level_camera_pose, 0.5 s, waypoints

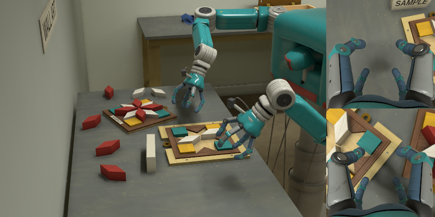R 73 669 1480, -38 82 -42, -13 41 90, 78, tips 0 -46 123, 46 0 123, 0 45 123, -46 0 123. L 181 624 1094, -64 77 5, -50 -46 74, 75, tips 0 45 123, 44 0 123, 0 -44 123, -44 0 123. Base. Camera 759, -1 42 91, 100 2 0
R518667620462582458487541590078t500500500i500500500m500500500r500500500 L545656523436577505450454574075t500500500i500500500m500500500r500500500 B500500500

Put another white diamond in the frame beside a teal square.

R491667660458582461496541591078i501500500 L545656523436577505450454574076
